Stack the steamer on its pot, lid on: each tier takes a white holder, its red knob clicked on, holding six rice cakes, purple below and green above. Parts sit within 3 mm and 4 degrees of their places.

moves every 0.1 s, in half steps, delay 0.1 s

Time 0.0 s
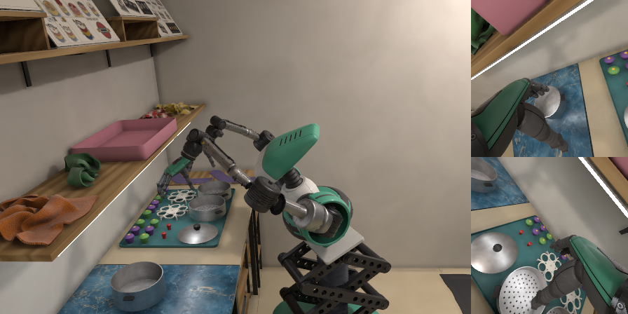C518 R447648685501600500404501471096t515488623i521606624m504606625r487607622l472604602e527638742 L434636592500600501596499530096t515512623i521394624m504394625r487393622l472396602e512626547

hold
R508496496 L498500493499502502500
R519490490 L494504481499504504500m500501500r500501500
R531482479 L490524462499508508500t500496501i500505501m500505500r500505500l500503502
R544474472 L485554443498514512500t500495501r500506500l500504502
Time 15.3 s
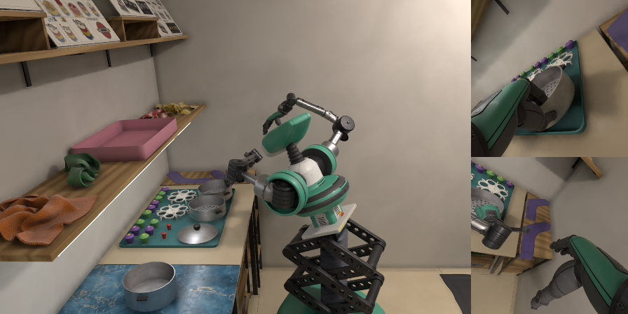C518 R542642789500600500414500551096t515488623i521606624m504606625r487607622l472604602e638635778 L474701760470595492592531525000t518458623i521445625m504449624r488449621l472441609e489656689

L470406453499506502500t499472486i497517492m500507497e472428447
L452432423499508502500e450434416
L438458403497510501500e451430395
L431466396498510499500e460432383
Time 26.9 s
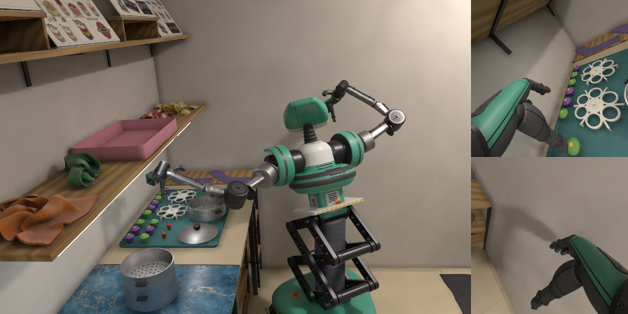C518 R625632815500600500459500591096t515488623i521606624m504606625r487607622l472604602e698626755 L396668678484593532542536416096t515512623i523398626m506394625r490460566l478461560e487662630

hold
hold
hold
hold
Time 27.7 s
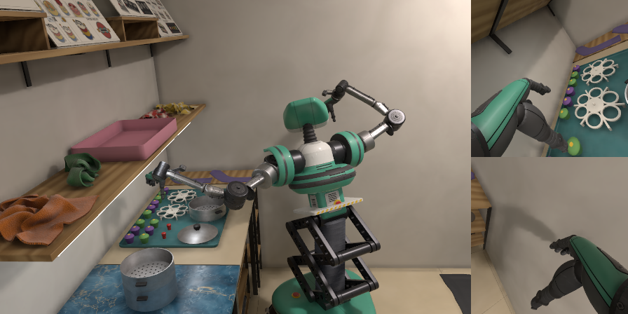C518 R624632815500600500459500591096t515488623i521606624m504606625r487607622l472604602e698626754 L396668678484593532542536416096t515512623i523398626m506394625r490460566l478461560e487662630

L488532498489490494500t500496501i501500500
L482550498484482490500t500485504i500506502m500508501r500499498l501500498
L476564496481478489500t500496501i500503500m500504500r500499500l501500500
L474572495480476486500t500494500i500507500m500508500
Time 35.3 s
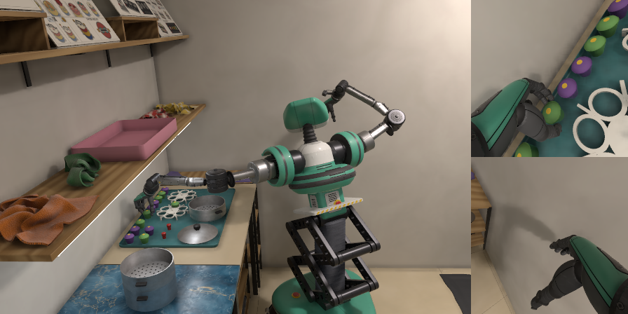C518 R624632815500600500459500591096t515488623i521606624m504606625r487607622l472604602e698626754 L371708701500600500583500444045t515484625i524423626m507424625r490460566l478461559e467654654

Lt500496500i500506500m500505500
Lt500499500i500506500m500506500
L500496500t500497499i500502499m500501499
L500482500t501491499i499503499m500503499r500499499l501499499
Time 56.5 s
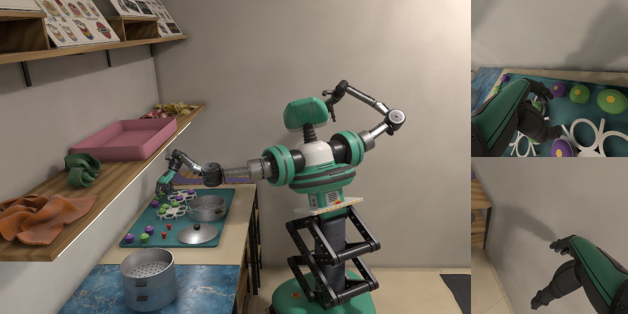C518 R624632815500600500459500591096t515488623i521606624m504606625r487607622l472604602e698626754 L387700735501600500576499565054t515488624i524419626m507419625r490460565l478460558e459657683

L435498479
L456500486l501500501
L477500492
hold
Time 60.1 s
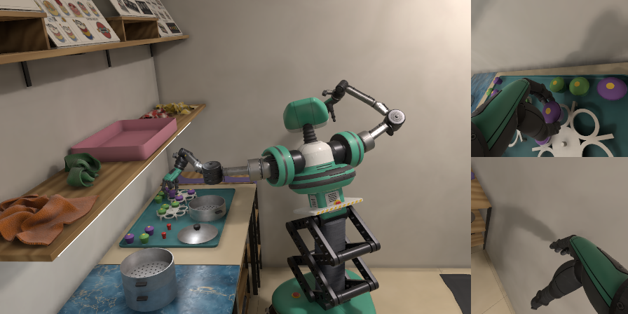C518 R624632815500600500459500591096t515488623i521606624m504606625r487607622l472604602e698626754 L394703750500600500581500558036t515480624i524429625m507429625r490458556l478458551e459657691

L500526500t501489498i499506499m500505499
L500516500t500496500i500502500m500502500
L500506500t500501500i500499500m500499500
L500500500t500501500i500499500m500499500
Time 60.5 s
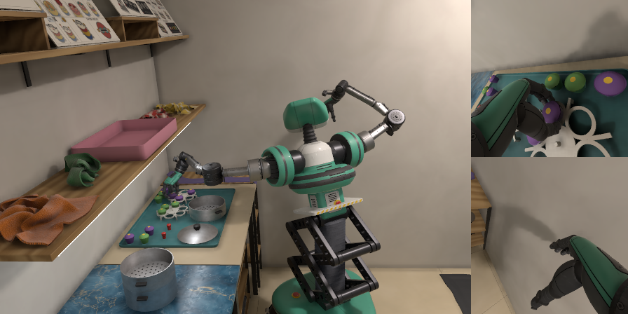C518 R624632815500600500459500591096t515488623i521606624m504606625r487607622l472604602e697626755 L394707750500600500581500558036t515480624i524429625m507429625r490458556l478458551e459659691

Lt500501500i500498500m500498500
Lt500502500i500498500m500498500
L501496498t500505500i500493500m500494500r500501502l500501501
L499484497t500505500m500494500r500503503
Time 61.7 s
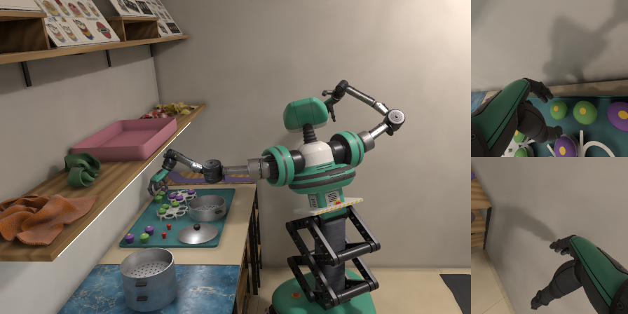C518 R624632815500600500459500591096t515488623i521606624m504606625r487607622l472604602e698626755 L378700746501600500590499545056t514489625i523418626m507418625r490460564l478461559e460657695

hold
hold
L499498497
L499500497
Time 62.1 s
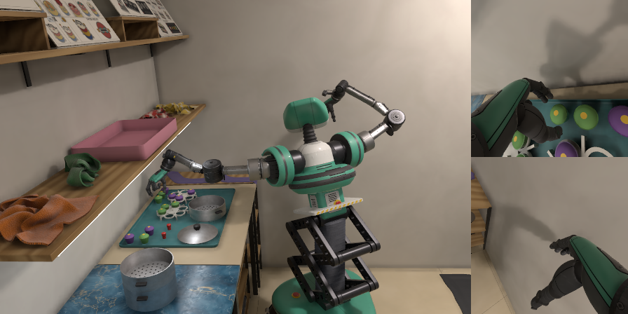C518 R624632815500600500459500591096t515488623i521606624m504606625r487607622l472604602e698626755 L376700746500600500590500543056t514489625i523417625m507418625r490460566l478461559e460657696

L499514497
L499528497
L501532498
L500530500t501497500i500503500m500503500
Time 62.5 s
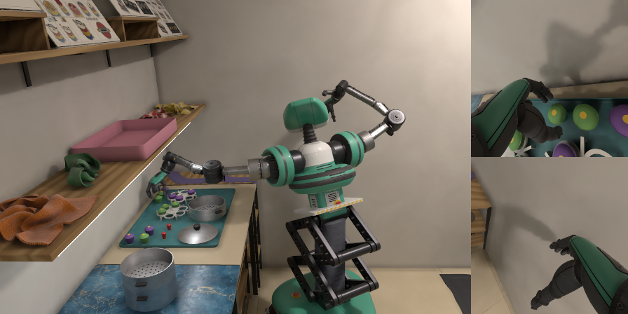C518 R624632815500600500459500591096t515488623i521606624m504606625r487607622l472604602e697626754 L376704745500600500590500543056t514489625i523417625m507418625r490460566l478461559e460658695

L500520500t501495500i500505500m500505500
Lm500505500
L500502500t500496500i500505500m500505500
L500500500t500496500i500505500m500505500
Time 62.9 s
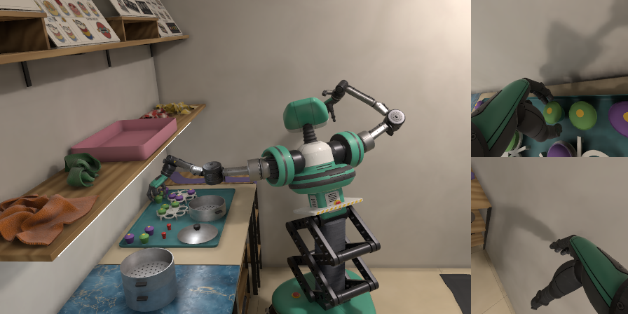C518 R624632815500600500459500591096t515488623i521606624m504606625r487607622l472604602e697626755 L376708745500600500590500543047t515484625i523422626m507423625r490460566l478461559e460659695

Lt500496500i500505500m500505500
Lt500496500i500505500m500505500
Lt499500500i500505500m500505500
L501496498t500499500i500501500m500501500
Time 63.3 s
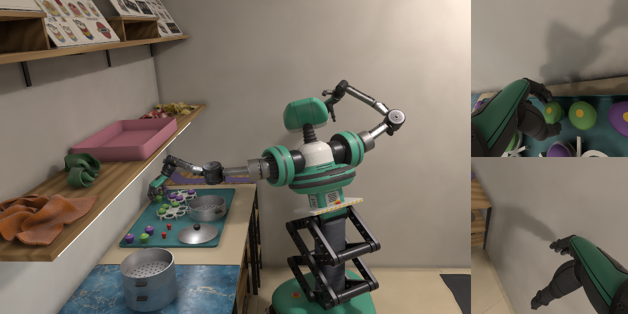C518 R624632815500600500459500591096t515488623i521606624m504606625r487607622l472604602e697626754 L376708745500600500590500543039t515482625i524427626m507428626r490460566l478461559e460659695

L501478498t500493499i500502499m500502499
L503458497t501486497i500504499m499504498r500500497l501500497e497480497
L517442487t501483497i499506499m499506498
L534436472t501485497i499507499m500507498r500500497
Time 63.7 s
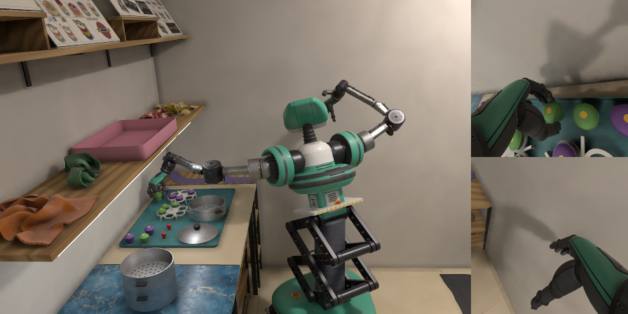C518 R624632815500600500459500591096t515488623i521606624m504606625r487607622l472604602e698626754 L377702745500600500590500543037t515480624i524428625m506428625r490460564l479461558e460658695

L552458451i499508499m500508498r500500497l501500498
L568484437i499509498l500500498
L577498430499500497500r500500497l500500498
L578500431r500500497l500500498
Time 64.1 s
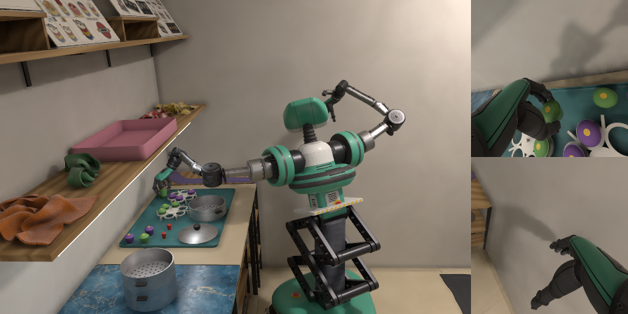C518 R624632815500600500459500591096t515488623i521606624m504606625r487607622l472604602e698626755 L389695734499600500590501543034t515479624i524429625m506430625r490460561l479460555e460655677

L578500431
L578502431t501486497r500499498l500499498
L575508434
L566514441e539492429
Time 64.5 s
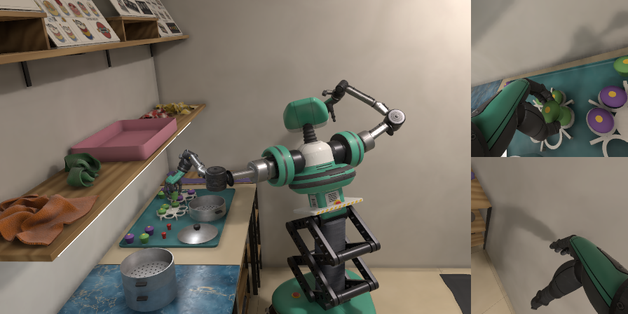C518 R624632815500600500459500591096t515488623i521606624m504606625r487607622l472604602e698626754 L405695720499600500590501543034t515479624i524430625m506430625r491460558l479460553e466652656

L544526461r499499499l500499499e527498455
L521534482e511504483
L506524494e505498493
Lr500499499l500499499e500500500
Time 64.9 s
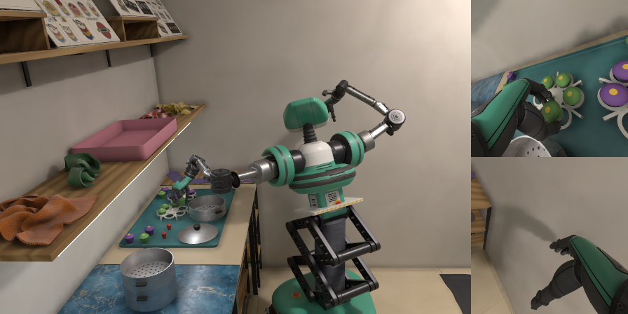C518 R624632815500600500459500591096t515488623i521606624m504606625r487607622l472604602e698626754 L413700713500600500590500543034t515479624i524430625m506430625r490459557l478459552e472651646

hold
hold
L503512499
L502522501
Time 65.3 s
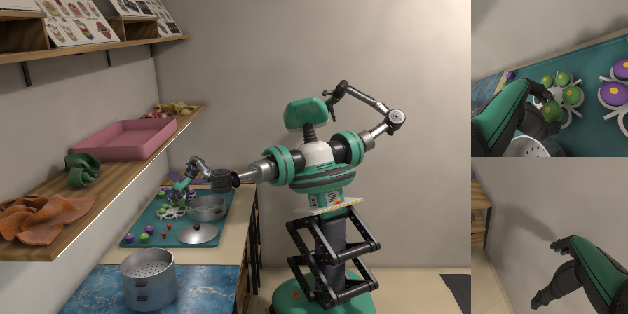C518 R624632815500600500459500591096t515488623i521606624m504606625r487607622l472604602e698626754 L413701713500600500590500543034t515479624i524430625m506430625r490458556l478458551e472651646

L502526501
L502524501t500489498i499505499m500505499r500499500
L500516500t500496500i500502500m500502500
L500508500t500501500i500499500m500499500r500501500
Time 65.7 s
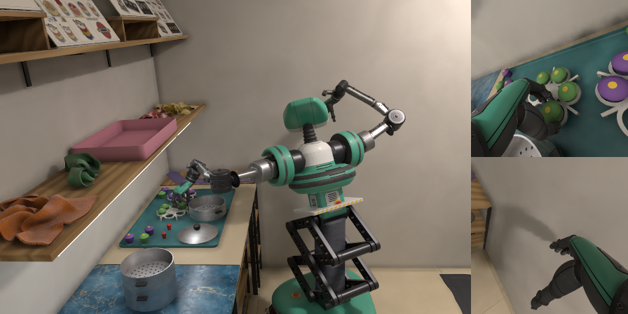C518 R624632815500600500459500591096t515488623i521606624m504606625r487607622l472604602e698626755 L414707713500600500590500543035t515479624i523429625m506430625r490458556l478458551e472651646

Lt500501500i500499500r500501500
Lt500502500i500498500m500498500
Lt500502500i500498500m500498500
L499496497t500505500i500494500m500493500r500500501l500501501
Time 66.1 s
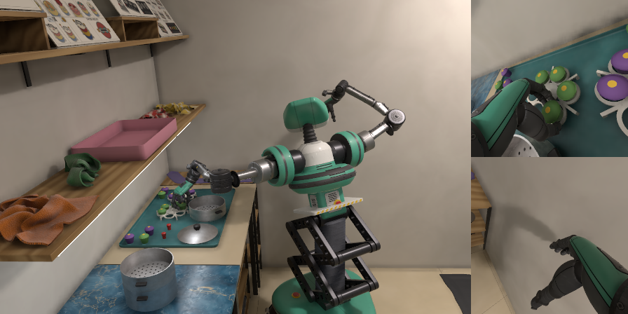C518 R624632815500600500459500591096t515488623i521606624m504606625r487607622l472604602e698626754 L414707713500600500590500543039t515482624i524427625m506428625r490458556l478458551e472651646

L495482490t500505500i500494500m500493500r500502503
L490466475i500495500r500501506l501502505
L477456447r500501504l501501503
L464454419t500499500r500500503l501501505
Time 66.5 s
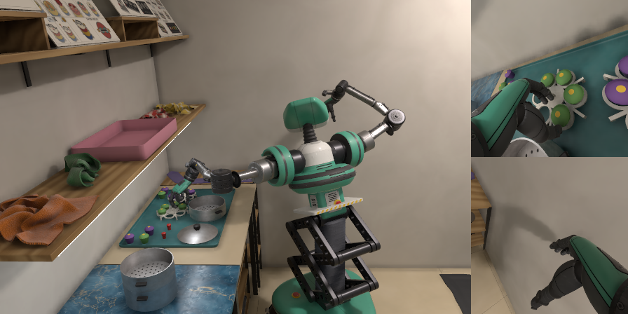C518 R624632815500600500459500591096t515488623i521606624m504606625r487607622l472604602e698626754 L412702709500600500590500543051t515487624i524421625m506421625r490460560l478460554e473651645

L455468401t500499500r500500502l500501504
L452484393t501500500i500499500m500499500r500500502l500501504
L451492390t500501500r500500502l500500502e537500462
L451494390t500503500i500498500m500498500r500500502
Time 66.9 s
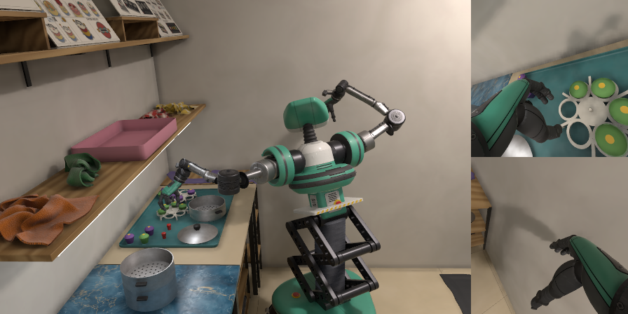C518 R624632815500600500459500591096t515488623i521606624m504606625r487607622l472604602e698626754 L402697688500600500590500543051t515486624i524420625m506420625r490460563l478461559e481648635

L451494390i500497500m500497500r500500502
L451496390r500500502
L451498390
L452500391e509508493
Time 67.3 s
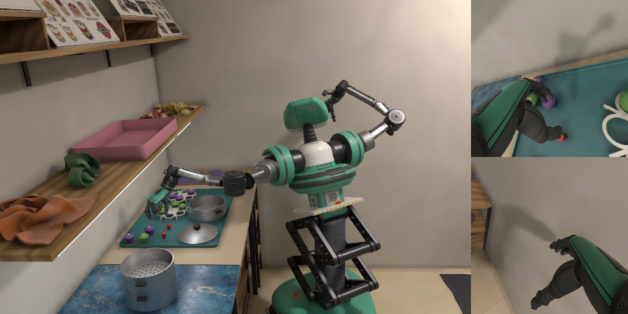C518 R624632815500600500459500591096t515488623i521606624m504606625r487607622l472604602e698626755 L392696664501600500590499543056t515489624i524417625m506417625r490460566l478461559e487648630

L454506394
L455510403
L466516430
L481522459
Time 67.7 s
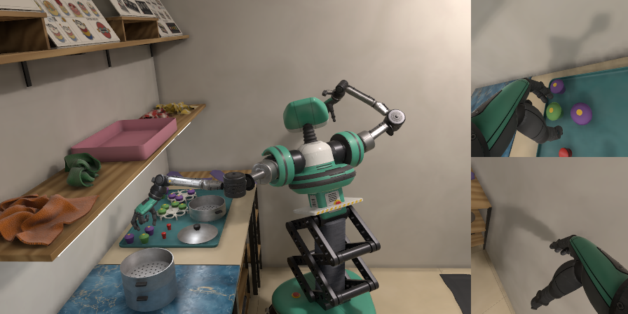C518 R624632815500600500459500591096t515488623i521606624m504606625r487607622l472604602e698626755 L382697643501600500590499543057t515489624i524417625m506417625r490460566l478461559e487650630

L493514485
L499504496
hold
hold
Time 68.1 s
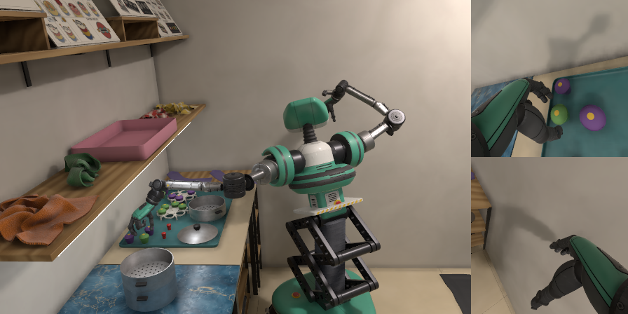C518 R624632815500600500459500591096t515488623i521606624m504606625r487607622l472604602e698626754 L381700639500600500590500543057t515489624i524417625m506417625r490460566l478461559e486651630

L499500502
hold
L499500502
L499500502
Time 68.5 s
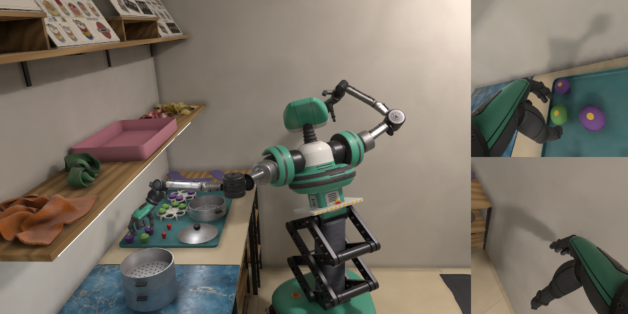C518 R624632815500600500459500591096t515488623i521606624m504606625r487607622l472604602e698626754 L381700639500600500590500543057t515489624i524417625m506417625r490460566l478461559e486651630

L499500502
hold
hold
L500512500
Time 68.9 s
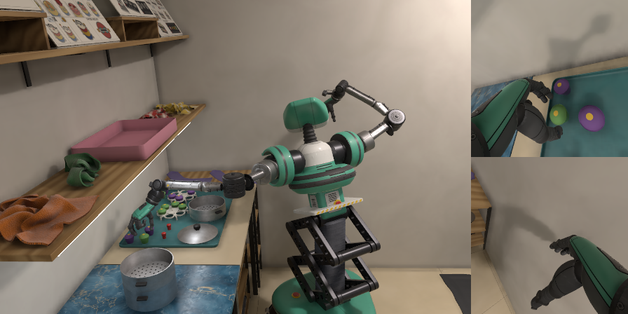C518 R624632815500600500459500591096t515488623i521606624m504606625r487607622l472604602e698626754 L381700639500600500590500543057t515489624i524417625m506417625r490460566l478461559e486651630

L501526498
L501532498
L501528498t500497500i500503500m500503500
L502518501t500494500i500505500m500505500
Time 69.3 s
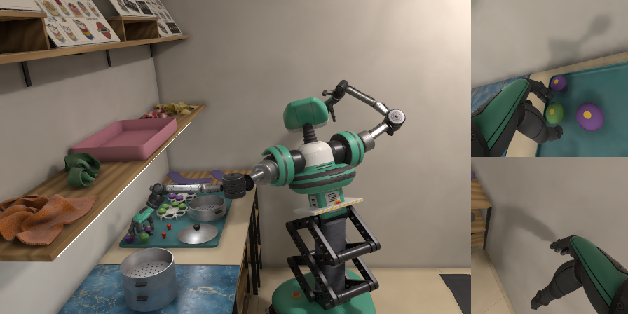C518 R624632815500600500459500591096t515488623i521606624m504606625r487607622l472604602e698626754 L381705639500600500590500543056t515489624i524417625m506417625r490460566l478461559e486651630

L500508500i500505500m500505500
Lt500496500i500505500m500505500
L500500500t500496500i500505500m500505500
Lt500496500i500505500m500505500
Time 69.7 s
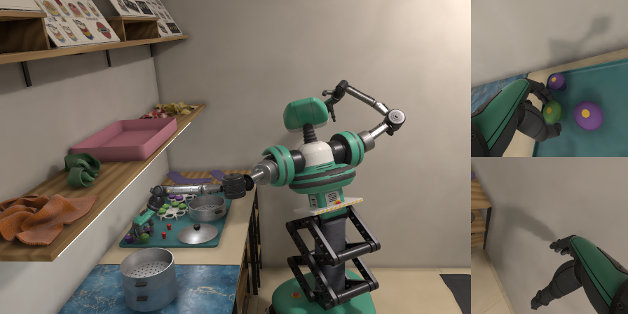C518 R624632815500600500459500591096t515488623i521606624m504606625r487607622l472604602e698626754 L381707639500600500590500543044t515483624i524423625m506423625r490460566l478461559e486652630

Lt500496500i500505500m500505500
Lt500501500i500505500m500502500
L500496500t500495499i500502499m500502499
L500480500t501489498i499503499m500504498r500500497l500500498
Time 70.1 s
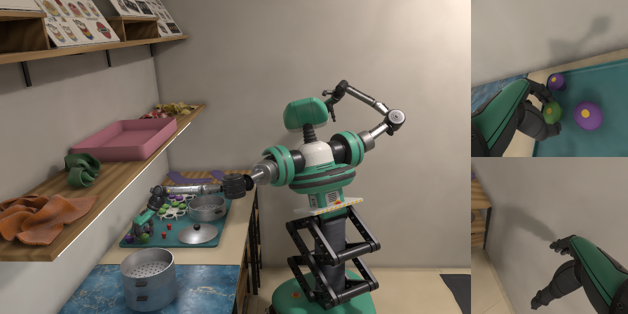C518 R624632815500600500459500591096t515488623i521606624m504606625r487607622l472604602e698626754 L381707639500600500590500543040t515483625i524428626m506427626r490460566l478461559e486652630

L501462503t501483497i499505499m500506498l501500497
L508444520t501485497r500500497
L515438540500502500500i499508498m500507498r500500497l501499498e503494497
L523458566m500508498r500500497l500500498
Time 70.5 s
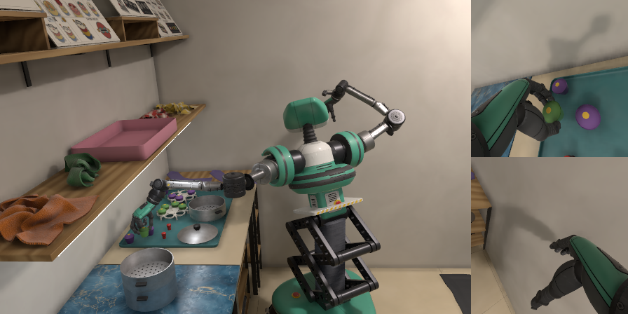C518 R624632815500600500459500591096t515488623i521606624m504606625r487607622l472604602e698626754 L382698642500600500590500543037t515479624i524427625m506427625r490460563l479460556e486650630

L531484586500504500500i499508499r500500497l500500498
L533500595501506498500r500500497l500500498
L533500595501504498500
L533500595501504498500m500507498r500499498l500499498
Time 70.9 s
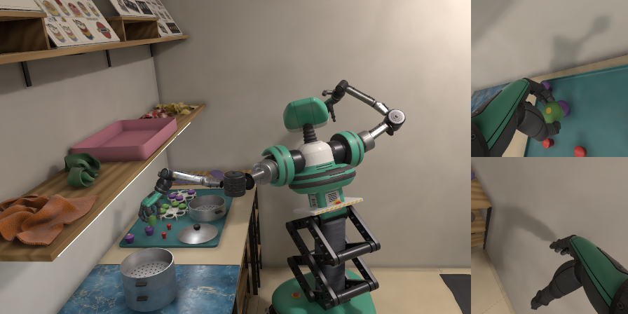C518 R624632815500600500459500591096t515488623i521606624m504606625r487607622l472604602e698626754 L388695660500600500591500540037t515480624i524428626m506428625r491460559l479460554e487649630

L533500595500506500500
L532500595
L532500595501504498500r499499498l500499498e475508523
L530508588501504498500
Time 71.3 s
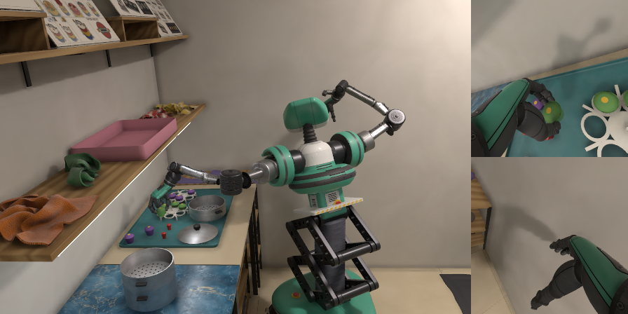C518 R624632815500600500459500591096t515488623i521606624m504606625r487607622l472604602e698626754 L395695681499600500593501538037t515480624i524428626m506428625r491459558l479459552e483648633

L526518575501504498500
L517530547r500498499
L508534520
L503522503
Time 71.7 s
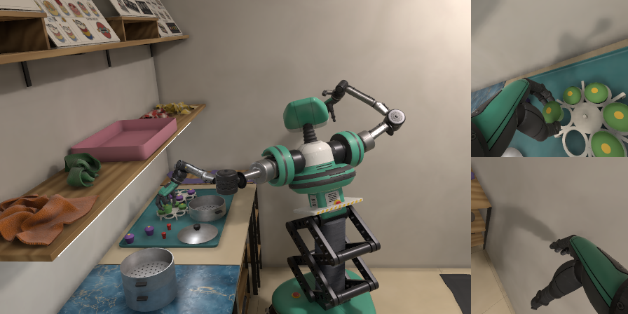C518 R624632815500600500459500591096t515488623i521606624m504606625r487607622l472604602e698626754 L399700694500600500593500536037t515480624i524428626m506428625r490458556l478458551e478649638

hold
hold
hold
hold
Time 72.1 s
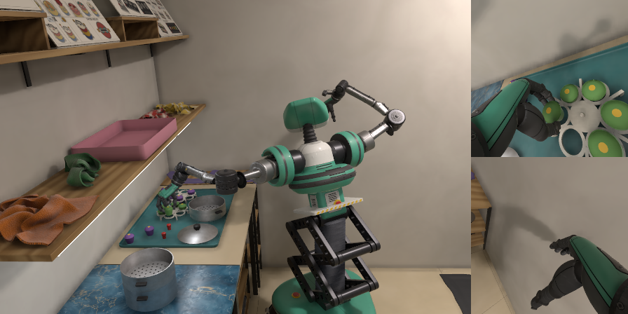C518 R624632815500600500459500591096t515488623i521606624m504606625r487607622l472604602e698626754 L399702694501600500593499536037t515480624i524428626m506428625r490457556l478458551e478649638

hold
hold
L501498498
hold
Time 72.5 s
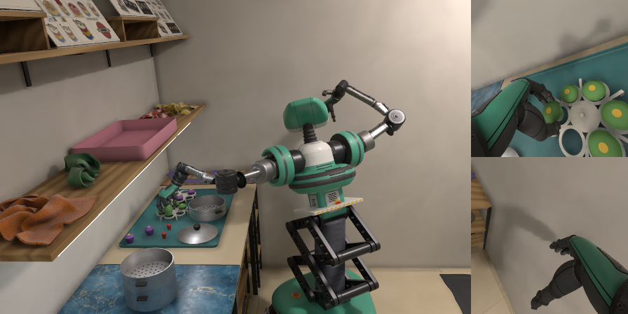C518 R624632815500600500459500591096t515488623i521606624m504606625r487607622l472604602e698626754 L399701694501600500593499536037t515480624i524428626m506428625r490457556l478458551e478649638

hold
hold
L501510503499502502500
L501522503
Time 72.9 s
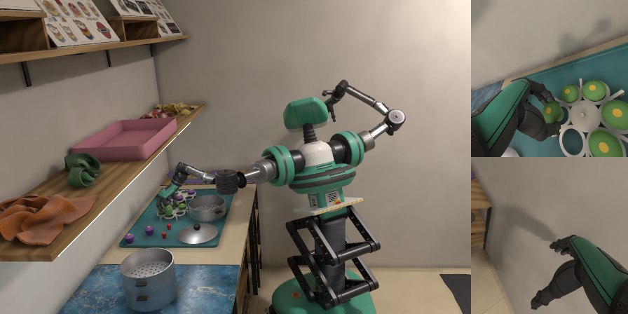C518 R624632815500600500459500591096t515488623i521606624m504606625r487607622l472604602e698626754 L399702694500600500593500536037t515480624i524428626m506428625r490457556l478458551e478649638

L501526503
L499524502t501489498i500505499m500505499
L500516500t500496500i500502500m500502500
L500506500t500501500i500499500m500499500
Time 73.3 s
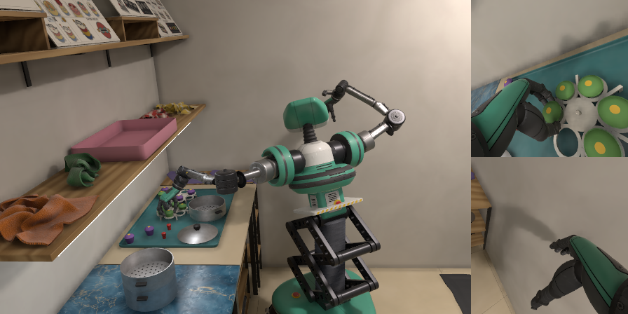C518 R624632815500600500459500591096t515488623i521606624m504606625r487607622l472604602e698626754 L399707695500600500594500535037t515480624i524428626m506427625r490457556l478458551e478649638

Lt500501500m500499500
Lt500502500i500498500m500498500
Lt500502500i500497500m500498500
L501496498t500505500i500493500m500495500r500501501l500501501
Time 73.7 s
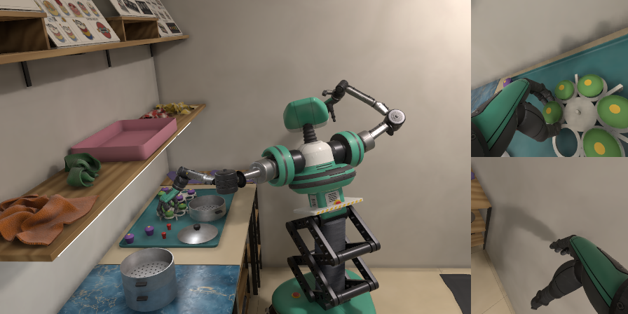C518 R624632815500600500459500591096t515488623i521606624m504606625r487607622l472604602e698626754 L399707695500600500594500535042t515482624i524426626m506425625r490457556l478458551e478649638

L496482492r500501502
L488466481500502500500t500501500i500498500m500498500r500502506l500501504
L468460454500504500500t500501500i500499500m500498500r500501504l501501504
L449462428500506500500t500502500i500498500m500497500r500501503l501501506e517502483
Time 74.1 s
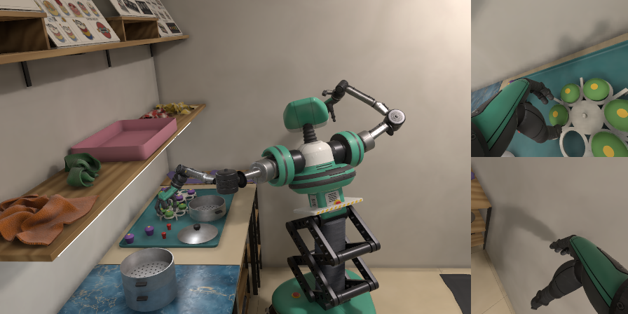C518 R624632815500600500459500591096t515488623i521606624m504606625r487607622l472604602e698626754 L398703692500600500594500534050t515486624i524421626m506421625r490459559l478459553e479649637

L440468412502508501500r500502503e514506484
L436476406500508500500r500502503l500501504e513506488
L435482404499508502500t500502500i500498500m500498500r500501503l500500502e501506498
L434490406499510502500l500500501
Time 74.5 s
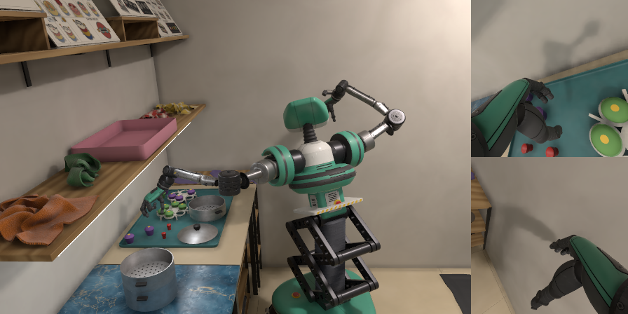C518 R624632815500600500459500591096t515488623i521606624m504606625r487607622l472604602e698626754 L385697673500600500596500529054t515488624i524418626m506418625r490461563l478461559e481649635

L434494406499510502500
L434498406499508502500r500499501
L436502406499508502500r500499501
L440506414499508502500r500499501
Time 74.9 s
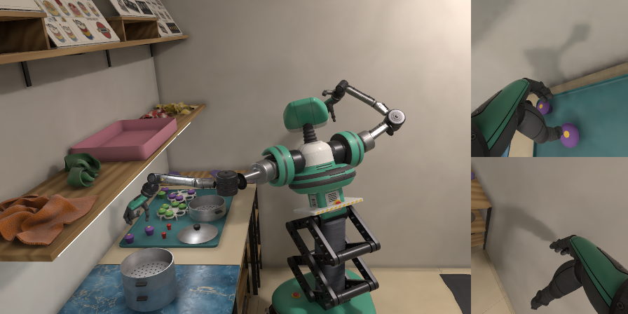C518 R624632815500600500459500591096t515488623i521606624m504606625r487607622l472604602e698626755 L371696653500600500598500522057t515489624i524417626m507417625r490460565l478461559e479651638

L458516440
L477524468499502502500r500500501
L490516488
hold
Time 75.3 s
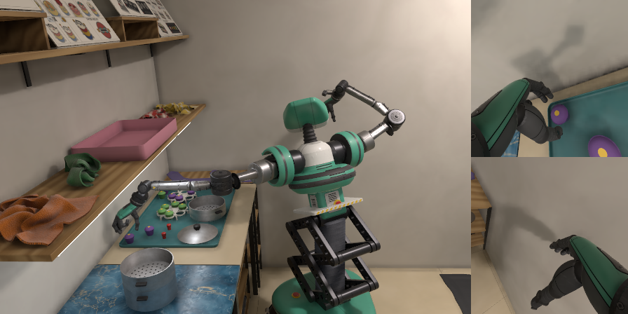C518 R624632815500600500459500591096t515488623i521606624m504606625r487607622l472604602e698626755 L364699641500600501598500518057t515489624i524417626m507417625r490460566l478461559e472653645

hold
hold
L502516501498500499500
L502532501
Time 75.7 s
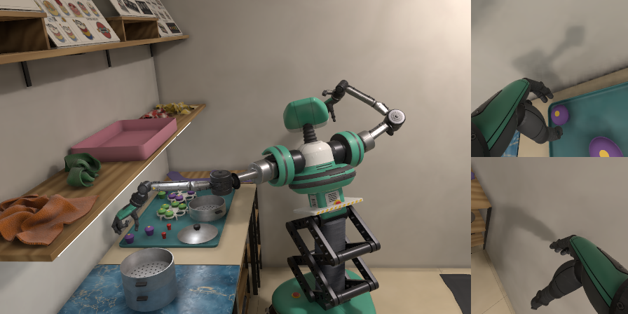C518 R624632815500600500459500591096t515488623i521606624m504606625r487607622l472604602e698626754 L363700641500600500598500519057t515489624i524417626m507417625r490460566l478461559e472653646

L500536500
L500532500t500497500i500502500m500503500
L500520500t500495500i500505500m500505500
L500508500m500505500
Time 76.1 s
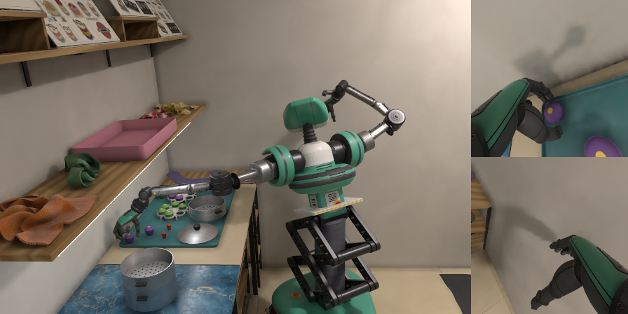C518 R624632815500600500459500591096t515488623i521606624m504606625r487607622l472604602e698626754 L363707641500600500598500518056t515489624i524417626m507417625r490460566l478461559e472654646

L500502500t500496500i500505500m500505500
Lt500496500i500506500m500505500
Lt500496500i500506500m500505500
Lt500496500i500506500m500505500
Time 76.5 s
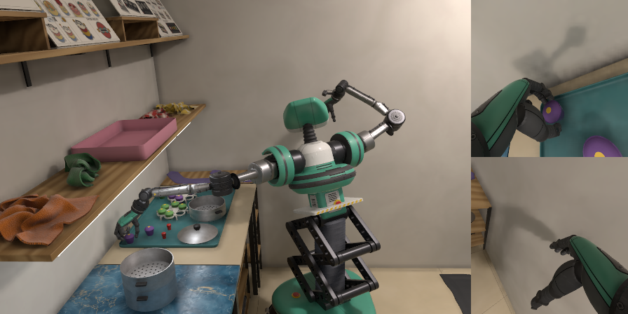C518 R624632815500600500459500591096t515488623i521606624m504606625r487607622l472604602e698626754 L363708641500600500598500518044t515483624i524424626m506424625r490460566l478461559e472654646

Lt500496500i500506500m500505500
L500496500t500501500i500501500m500506500
L500476500t500497499i499503499m500501499
L502456505t501491499i499505499m500502499r500500498l501500499
